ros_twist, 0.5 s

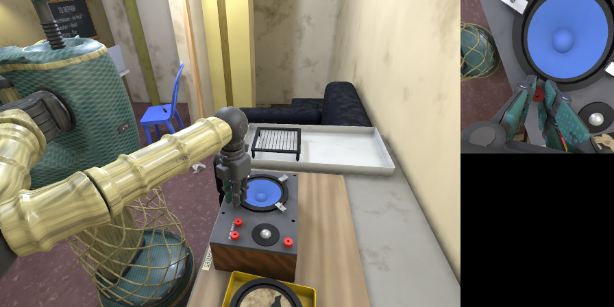R 663 -150 1035, -1 0 -100, 90 -44 -1, 15. Base. Camera 854 -664 1551, -30 78 -56, 95 31 -8

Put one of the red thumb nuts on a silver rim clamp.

twist: {linear: {x: 0.000, y: -0.001, z: -0.001}, angular: {x: -0.01, y: 0.00, z: -1.89}}
gripper: {position: 0.000}
cmd_vel: {linear: {x: 0.000, y: 0.000}, angular: {z: 0.000}}
